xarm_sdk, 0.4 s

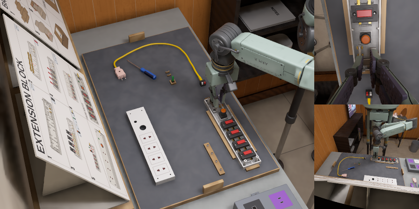R 550 27 68, 0 0 -100, 100 1 0, 12. Base. Camera 972 861 1124, -17 -63 -76, -96 28 -2
arm.set_servo_cartesian([550.5, 26.8, 68.1, -180.0, 0.0, 90.6])
arm.set_gripper_position(85)
base.move(0.0, 0.0, 0.0)

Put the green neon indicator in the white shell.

arm.set_servo_cartesian([596.2, -37.1, 95.1, -179.8, -0.1, 54.1])
arm.set_gripper_position(127)
